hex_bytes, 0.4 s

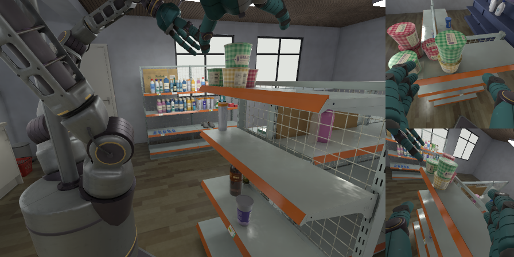R 151 -137 599, 34 31 89, 91 -33 -24, 202, tips 0 -119 232, 37 116 235, 0 116 235, -37 116 235. L 37 -173 968, 79 60 8, 10 0 -99, 185, tips 0 108 232, 37 -105 235, 0 -105 235, -37 -105 235. Camera 824, -1 28 96, 100 3 0

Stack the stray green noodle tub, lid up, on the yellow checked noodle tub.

done
